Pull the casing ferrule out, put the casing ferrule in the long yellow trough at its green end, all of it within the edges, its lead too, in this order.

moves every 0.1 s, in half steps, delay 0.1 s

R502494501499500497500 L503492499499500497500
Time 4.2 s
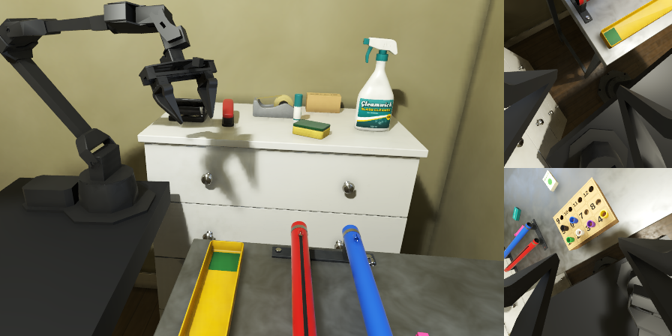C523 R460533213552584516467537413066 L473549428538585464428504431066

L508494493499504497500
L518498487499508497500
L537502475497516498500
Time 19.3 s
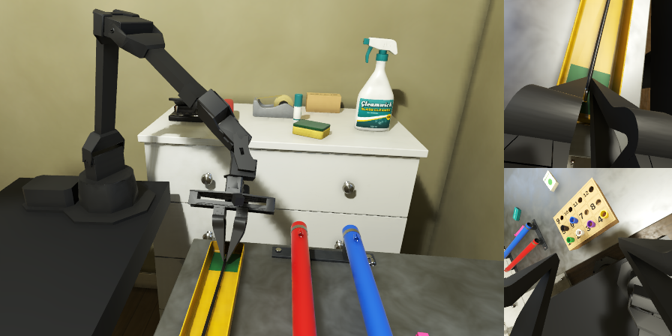C523 R460533213553584515467537413066 L491598380495580440400496502004

hold
L499510502502500501510
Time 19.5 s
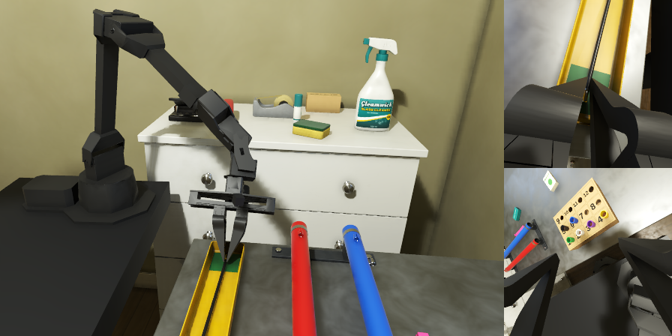C523 R460533213553584515467537413066 L491598380495580440400496502004

L499510502502500501508
hold
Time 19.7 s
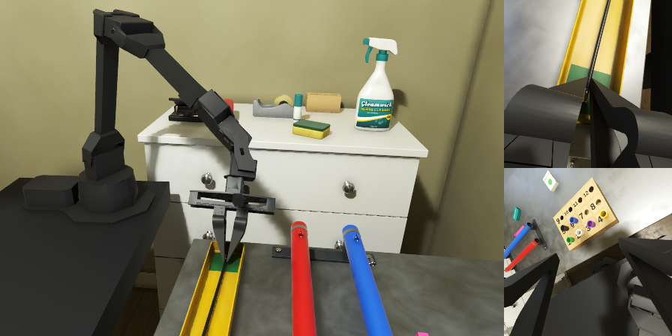C523 R460533213553584515467537413066 L491598380495580440400495502013

hold
L498500503
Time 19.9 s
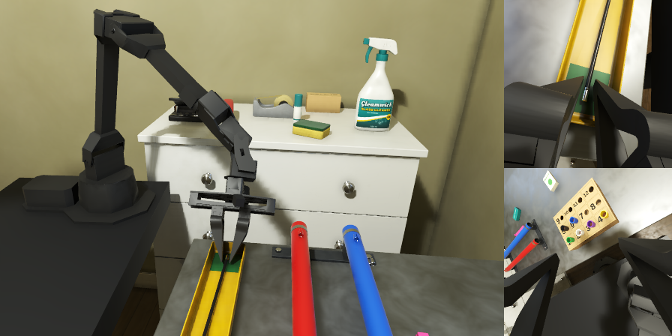C523 R460533213553584515467537413066 L491598380495580440400496502012

L499488506
L498466508
L499438511
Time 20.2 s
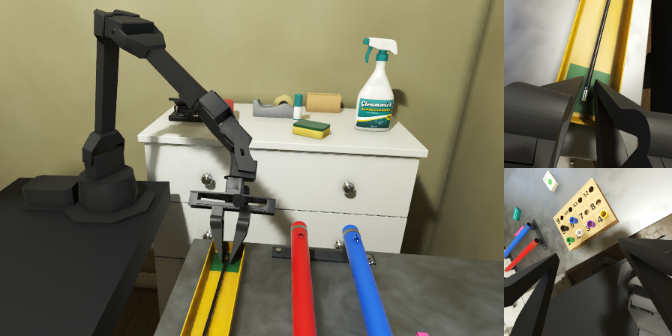C523 R460533213553584515467537413066 L490598380495580441400495501012

L506410515500502496506
L513386518
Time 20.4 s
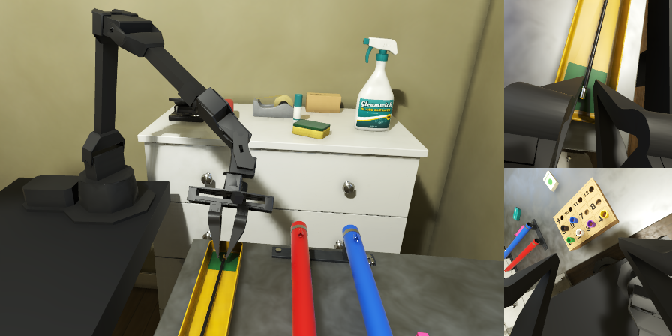C523 R460533213553584515467537413066 L489596382492581442400492501012

L514380528496500491512
L515380538
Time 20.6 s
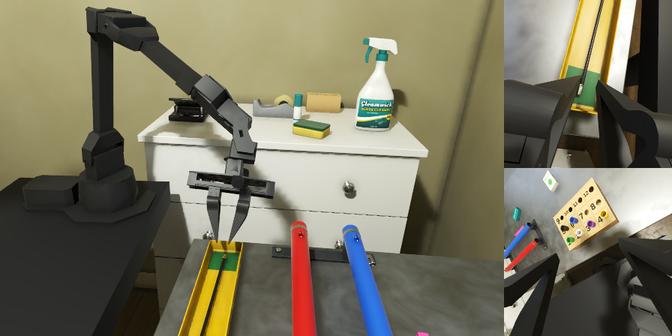C523 R460533213553584515467537413066 L490589383493581442400492502028

L512386543495500493508
L511398543
